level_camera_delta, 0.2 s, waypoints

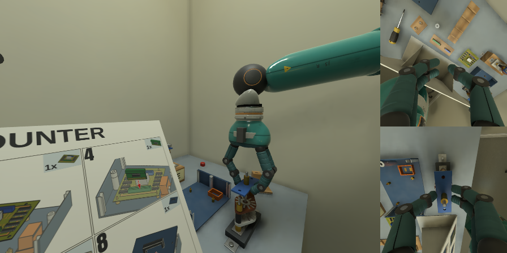R 134 164 287, 0 100 -3, 72 -2 -70, 25, tips 0 -20 145, 12 22 146, -12 21 147. L -294 -39 142, 0 100 -1, 24 1 97, 16, tips 0 17 146, 12 -16 147, -12 -16 146. Base. Camera 278, 0 11 99, 100 0 0

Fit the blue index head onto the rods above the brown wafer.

R500505500500500500486t500515495i500488496m500487496 L500500500t500501500i500500500m500500500 B500500500
